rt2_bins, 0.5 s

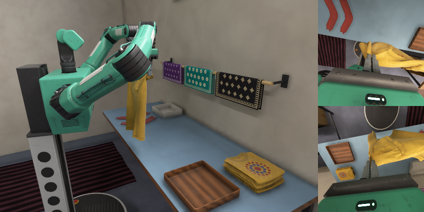R 456 -150 466, 0 1 -100, -25 97 1, 3. L 403 76 465, -1 -1 -100, 26 -97 1, 3. Base. Camera 278 -1190 637, 20 93 -31, 98 -22 -3

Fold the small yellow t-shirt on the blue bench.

0 101 121 102 128 128 128 254 101 121 111 128 128 128 254 128 128 128
